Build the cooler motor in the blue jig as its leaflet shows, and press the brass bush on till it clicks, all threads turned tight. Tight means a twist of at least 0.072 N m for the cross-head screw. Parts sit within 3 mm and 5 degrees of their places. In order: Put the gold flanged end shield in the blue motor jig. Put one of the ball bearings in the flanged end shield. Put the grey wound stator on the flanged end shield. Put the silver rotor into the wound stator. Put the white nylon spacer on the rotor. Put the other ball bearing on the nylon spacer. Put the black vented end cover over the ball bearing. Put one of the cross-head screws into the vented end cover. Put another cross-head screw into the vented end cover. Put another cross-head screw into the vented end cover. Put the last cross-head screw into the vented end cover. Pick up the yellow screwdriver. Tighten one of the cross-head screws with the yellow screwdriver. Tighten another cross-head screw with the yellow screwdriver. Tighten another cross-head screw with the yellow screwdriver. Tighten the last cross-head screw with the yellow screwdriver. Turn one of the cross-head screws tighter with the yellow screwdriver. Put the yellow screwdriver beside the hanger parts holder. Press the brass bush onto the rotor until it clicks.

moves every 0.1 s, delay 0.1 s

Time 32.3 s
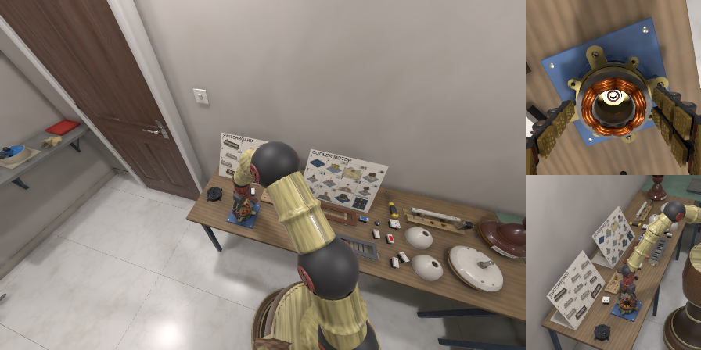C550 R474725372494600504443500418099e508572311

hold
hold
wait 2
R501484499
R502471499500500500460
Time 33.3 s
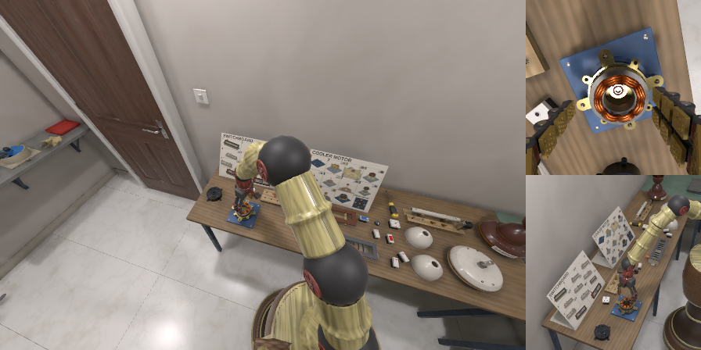C550 R478713374494600504445500417093e514565307

R549488512500494499460
R550491512500494498460
R550494511499495498460
R550495512499495498466
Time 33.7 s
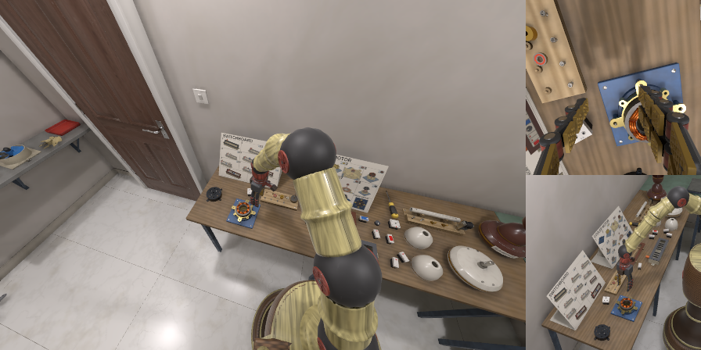C550 R498708378495600502452500412060e524561308

R550496512500494498500
R550497512500494498500
R550498512500495498500
R550499513500495498500
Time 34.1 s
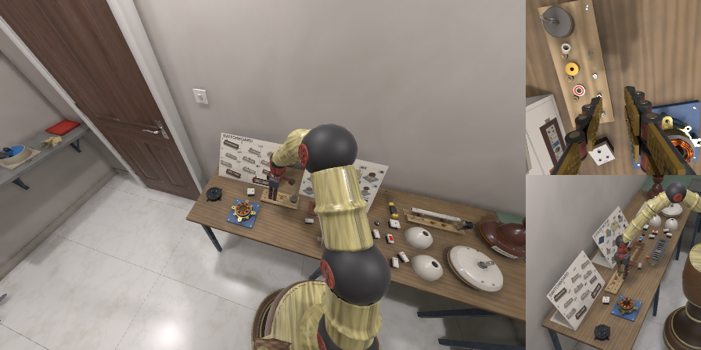C550 R520707384497600501460500408025e535561310

R550499513500494498500
R548501511500495498500
R537503508500496499500
R524503505500497499500
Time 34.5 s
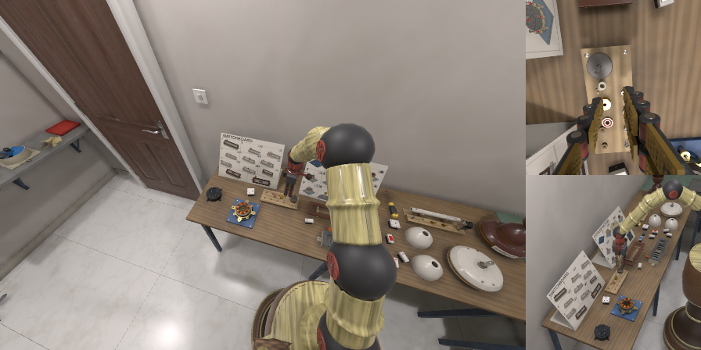C550 R539707389498600500467500406026e545563314

R512502503
R504500501
hold
hold
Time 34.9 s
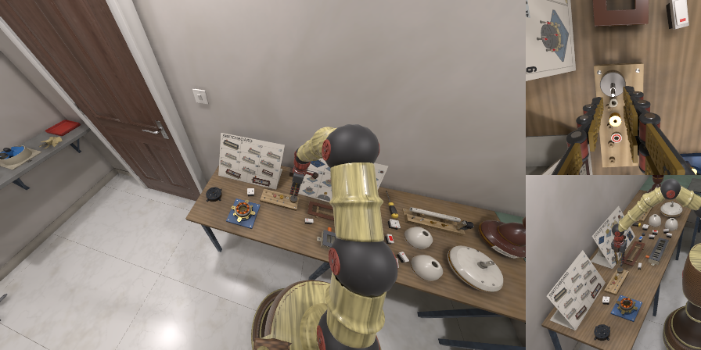C550 R548709391499600500470499405026e548565315

R502507498500500499500
R502515499
R501519499
R501517499501500500500
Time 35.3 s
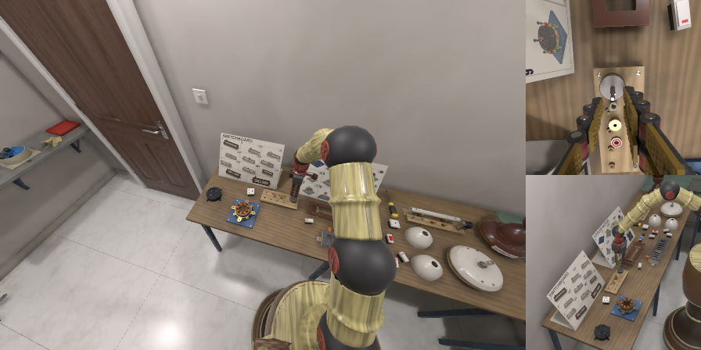C550 R548712391500600499470500405026e548567317

R501516498
R501512499
R501507499
hold
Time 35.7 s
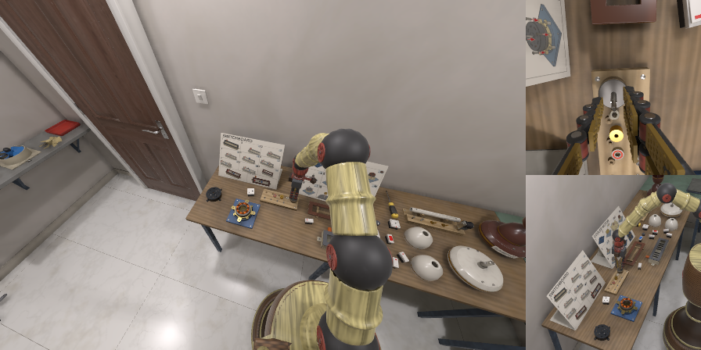C550 R548720391500600500470500405026e548571320

hold
R501498499500500500474
Re499501506
hold
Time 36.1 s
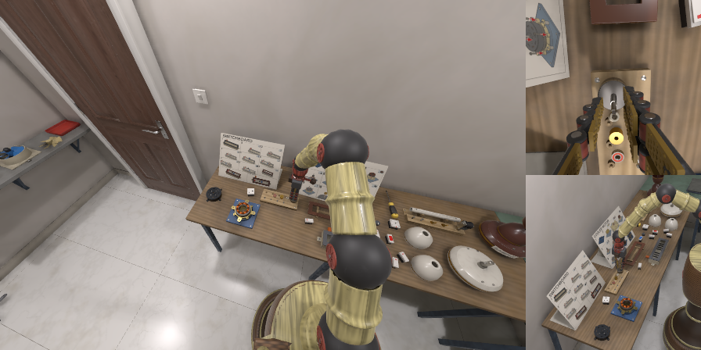C550 R548721391500600500470500405026e548572321

hold
hold
hold
hold
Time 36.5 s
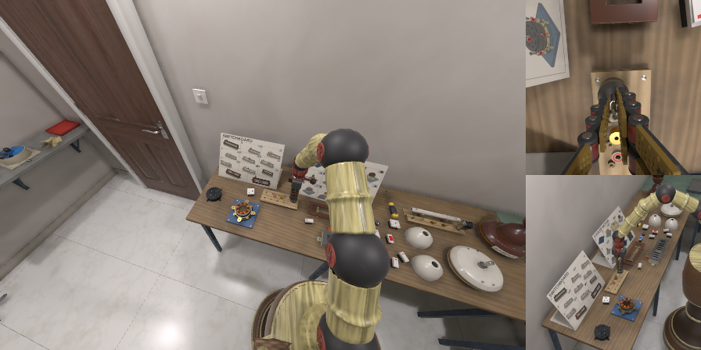C550 R548721391500600500470500405008e548572321

hold
hold
hold
hold
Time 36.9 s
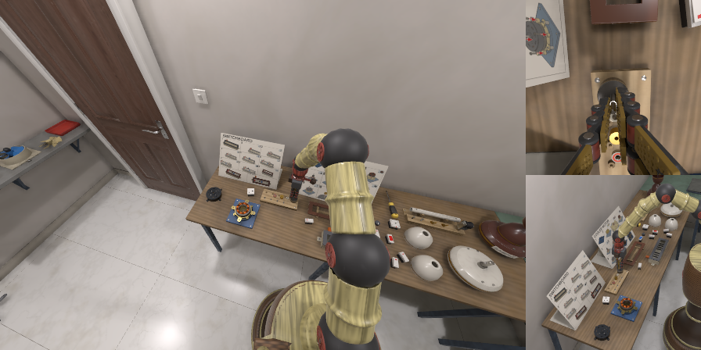C550 R548721391500600500470500405007e548572321

hold
R501484499
R500471499
R499463499
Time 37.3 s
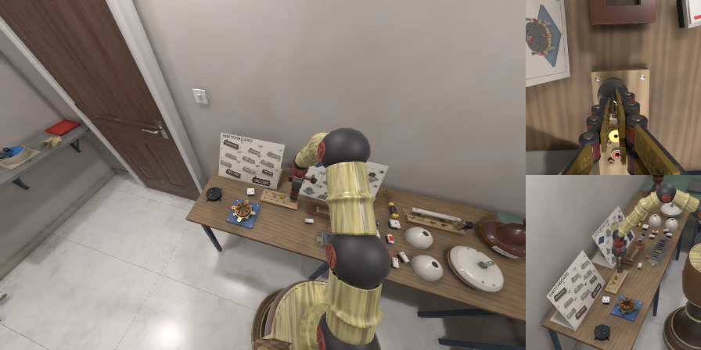C550 R548717391500600500470500405007e548570320

R496464496
R484470494
R470478492
R459485489
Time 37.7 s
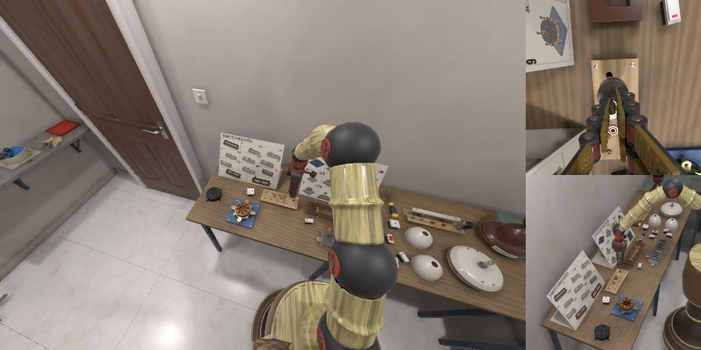C550 R543704389500600500470500405007e546562313

R454488488
R453492486
R454493486
R454495486
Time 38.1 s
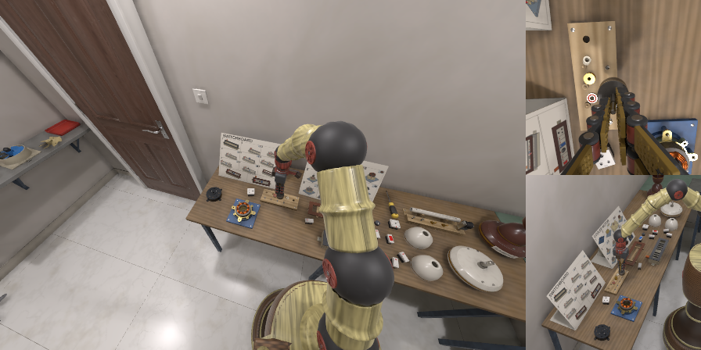C550 R523700385501600500470501405007e537559308

R453497486
R452498487
R452498487
R453499486
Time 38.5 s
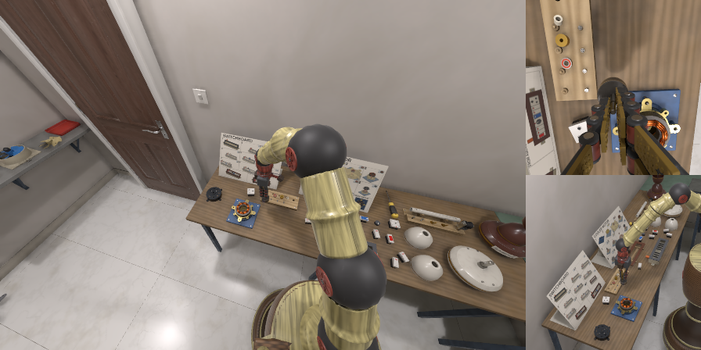C550 R501700380501600500470500405007e527558306

R454500486
R455500487
R457500488
R467502491
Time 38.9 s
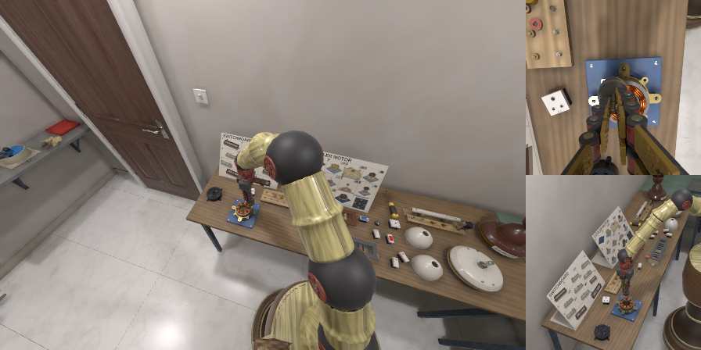C550 R481701374501600500470500405007e516560304

R480503493
R492501497
R498498499
hold
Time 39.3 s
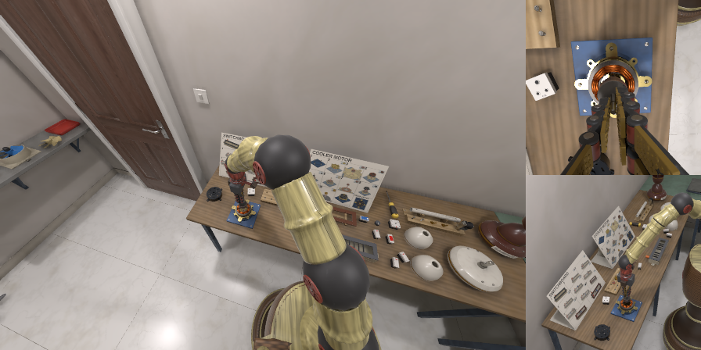C550 R473703372500600500470500405007e511562303

hold
R500504498
R499511499
R500514499
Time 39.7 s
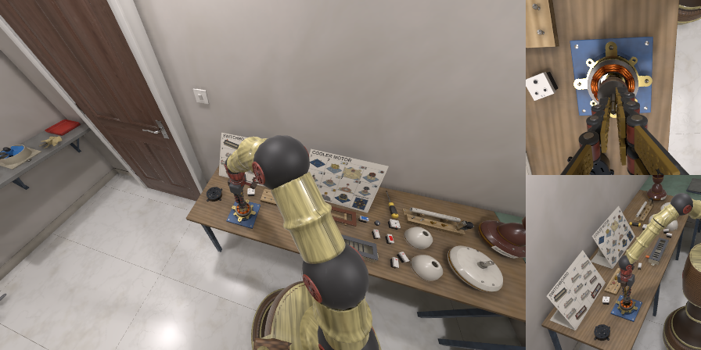C550 R472705372500600500470500405007e511563304

R501512499
R501509499
R501508499
R501511498
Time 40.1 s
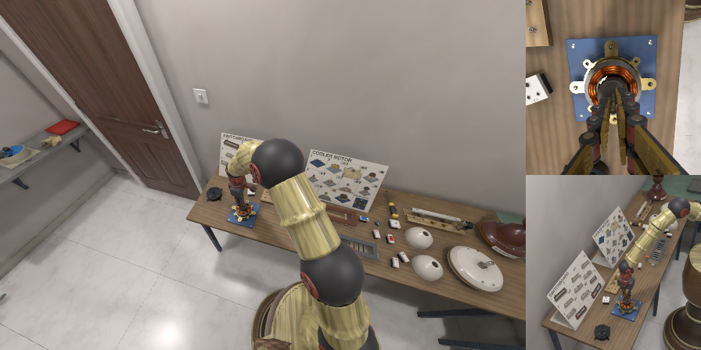C550 R472711372500600500470500405007e509566306

R501514498
R501512499
R501508499
R501503499
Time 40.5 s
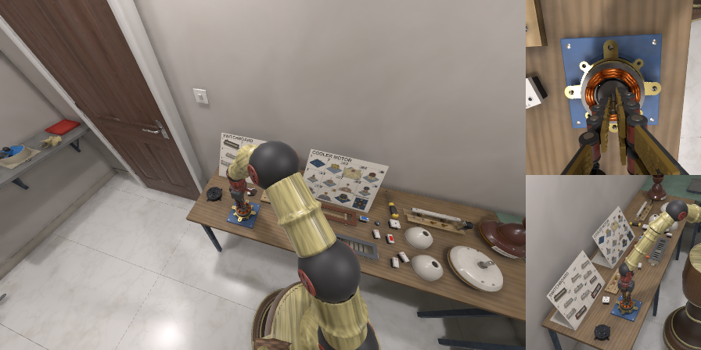C550 R472717372500600500470500405007e508570308

hold
hold
R501501499500500500513
hold
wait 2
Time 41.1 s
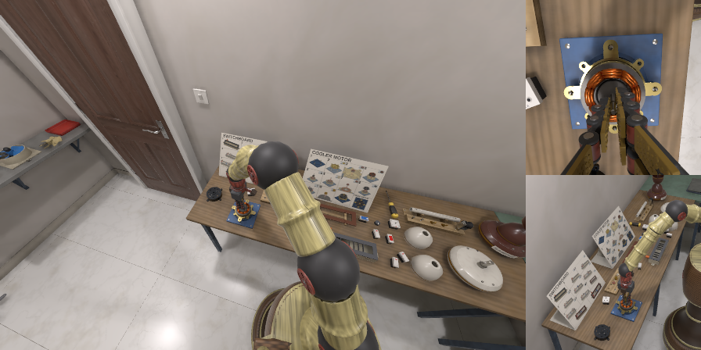C550 R472718373500600500470500405007e507571310

hold
hold
hold
hold
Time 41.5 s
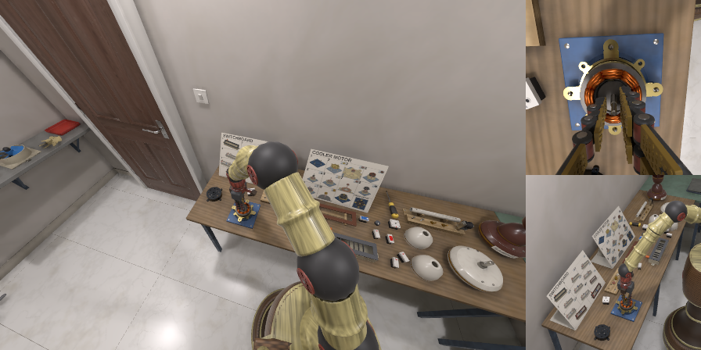C550 R472719373500600500470500405020e507571309

hold
hold
R501483499
R501469499
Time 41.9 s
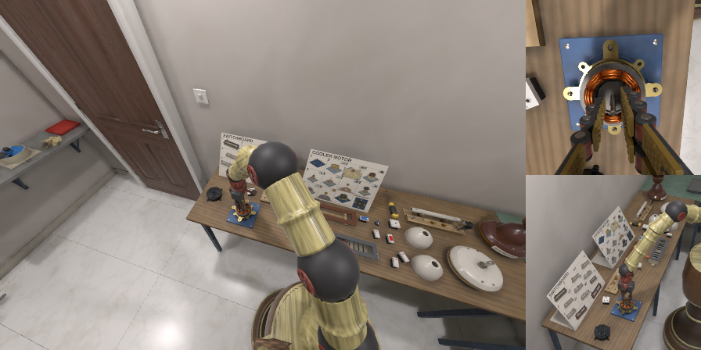C550 R472718372500600500470500405020e507571309

R501463499
R504468499500500500506
R514479503501503502500
R527492507501506504500
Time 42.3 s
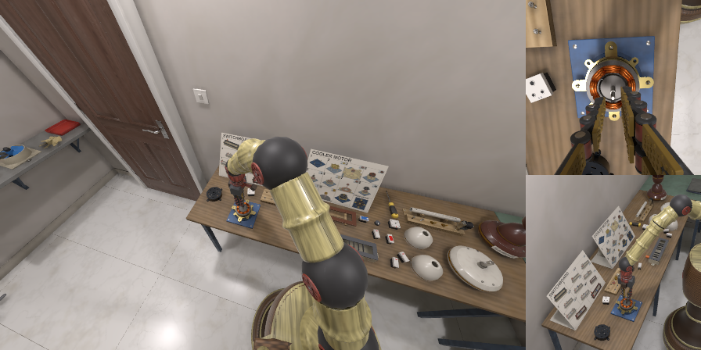C550 R472707372500600500470500405020e511563304

R541498511502509506500
R549499513503512508500
R553499512503513508500
R553500512504512507500
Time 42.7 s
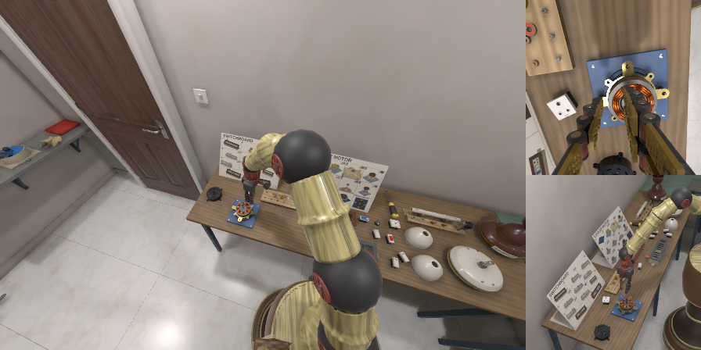C550 R489704377491600504458500409026e522559304

R551502512505512507500
R551503513505513507500
R552505513505513506500
R552506514506512506500
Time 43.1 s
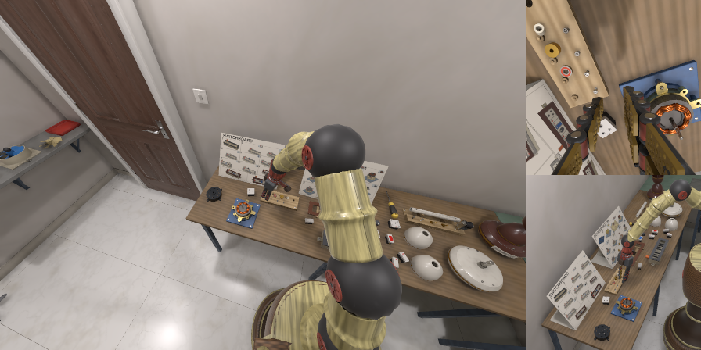C550 R511705383481597513441499419026e536558305

R551511512506512506500
R549515512506513506500
R543521510506513505500
R535527508506511504500
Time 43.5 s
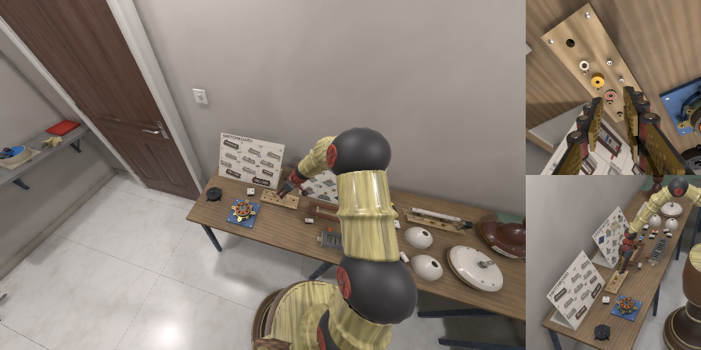C550 R533710389476594525427499432026e549562307

R520527504505507502500
R507522500503504501500
R500512498
R499504498
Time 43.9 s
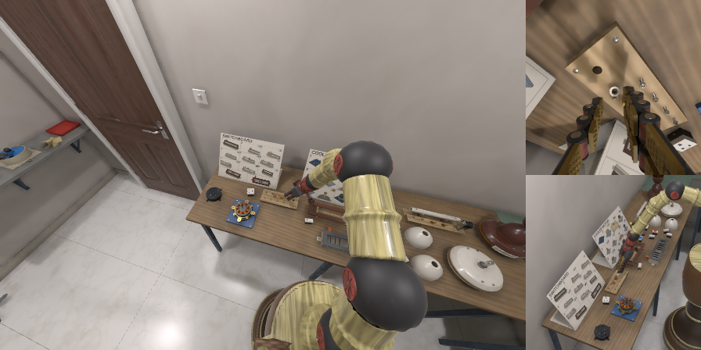C550 R542722391475591534419500441026e554571309

hold
R500499499
hold
hold
R499504500
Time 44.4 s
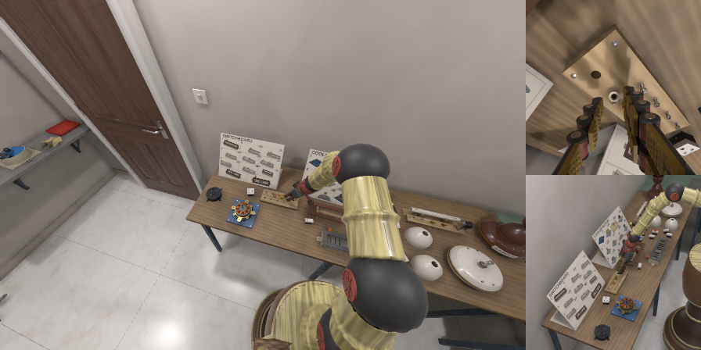C550 R542724391475591534419500441026e554573309

R498509501499501499500
R498510501
R498507502
R500503500
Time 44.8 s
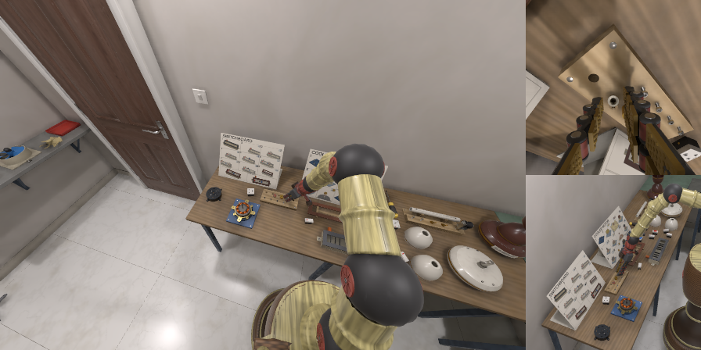C550 R542727392476591533419500442026e554575312

hold
R501499498500500500474
R501499499
hold
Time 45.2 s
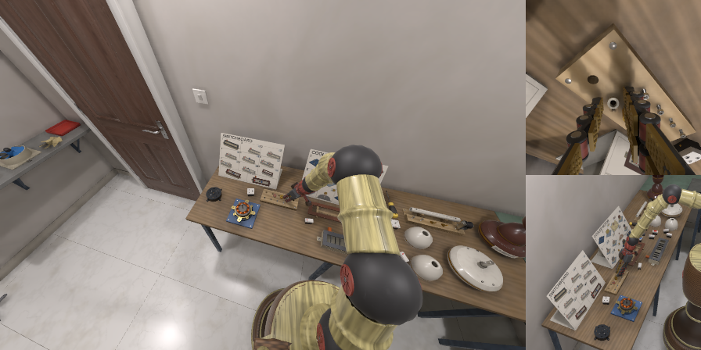C550 R541728392476591533419500442026e553576312

hold
hold
hold
hold
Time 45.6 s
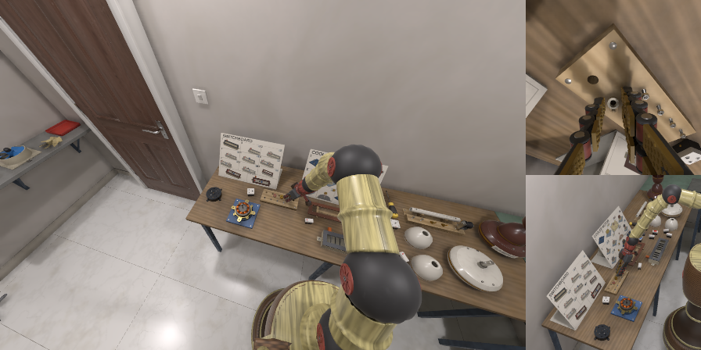C550 R541728392476591533419500442017e553576312

hold
hold
hold
hold
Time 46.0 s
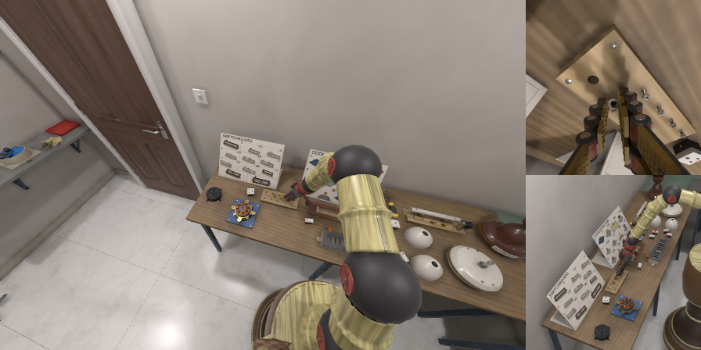C550 R541728392476591533419500442012e553576312

hold
R501485499
R500470498
R496462497497498499500
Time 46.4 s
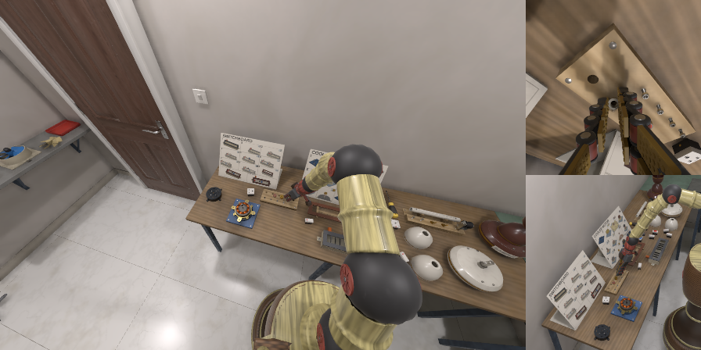C550 R541726392476591533419500442011e553575311

R488462495495496497500
R476467493492495495500
R464472489491495493500
R457478486491494492500
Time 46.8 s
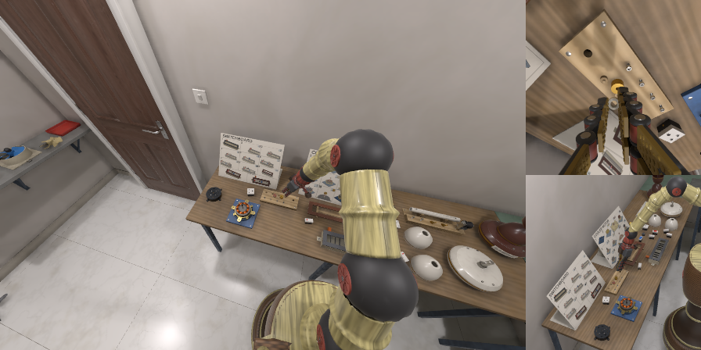C550 R535711391479594527421500438011e549562308

R454482484492494493500
R453486484492494493500
R453489484491494493500
R453492485492495493500
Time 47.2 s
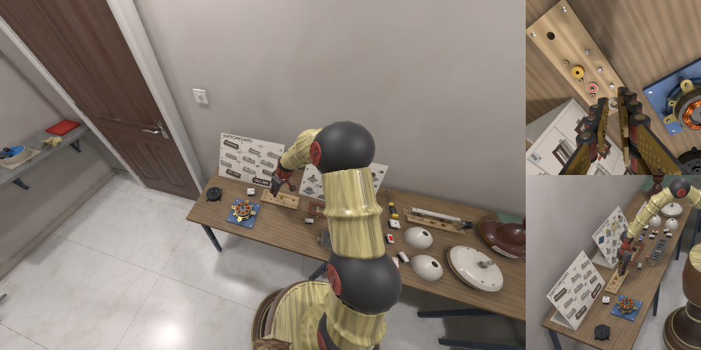C550 R516703385488598513427501432011e536556306

R452494485492495493500
R452495484492494492500
R452496484493494492500
R453498485494495493500
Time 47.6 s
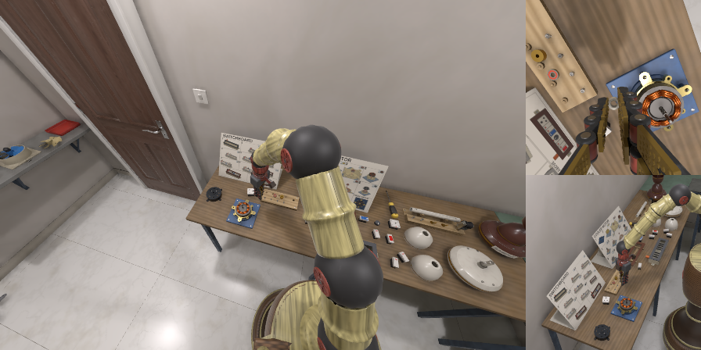C550 R495701379500600500433500426011e522559306

R456499485494495494500
R467501488495496495500
R478503492497497497500
R490503495498499499500
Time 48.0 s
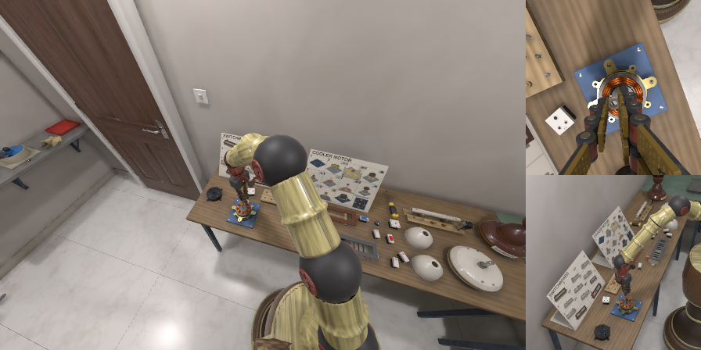C550 R477701374511599492438500421011e509565307

R497500498
hold
hold
hold
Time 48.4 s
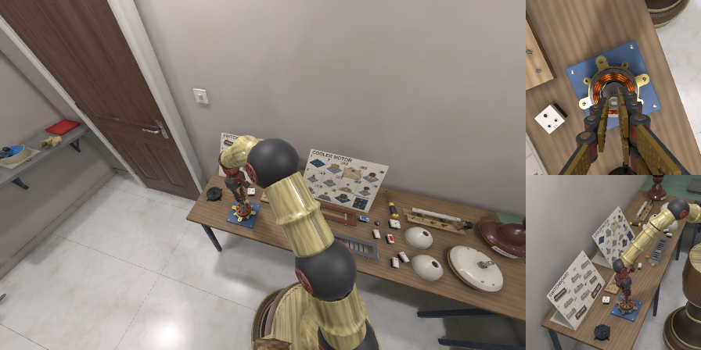C550 R473702373512599490439500421011e507567307

hold
R501505499
R501511498
R501512498
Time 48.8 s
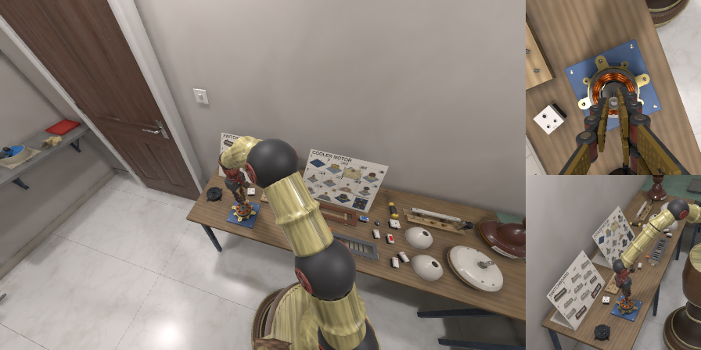C550 R473704373512599490439499421011e507568308

R500510499
R501511499
R501513499
R501516499
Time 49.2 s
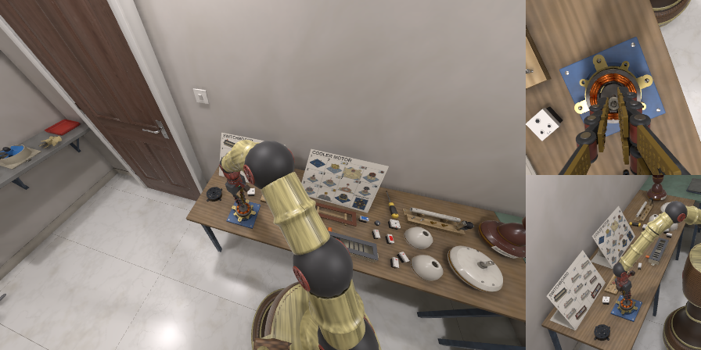C550 R473710372512599490439499421011e505571310

R501517499
R501514499
R501509499
hold
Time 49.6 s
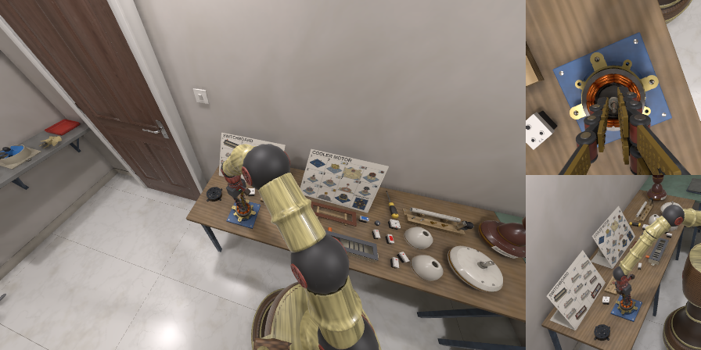C550 R473717372512599490439499421011e504575312

Re495503507
R501498499
hold
R501499499500499500513
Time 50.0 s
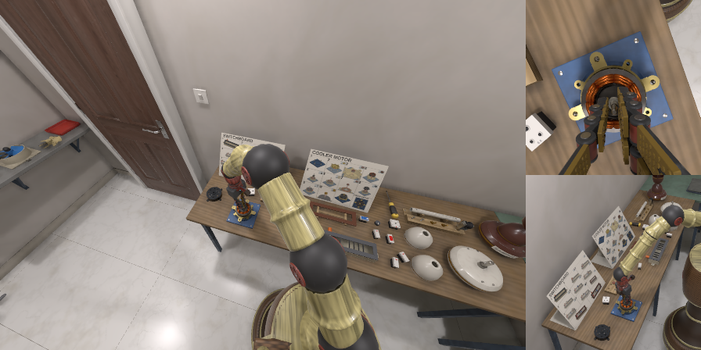C550 R473718373512599490439500421011e503576313

hold
R501498498500500500500
hold
hold
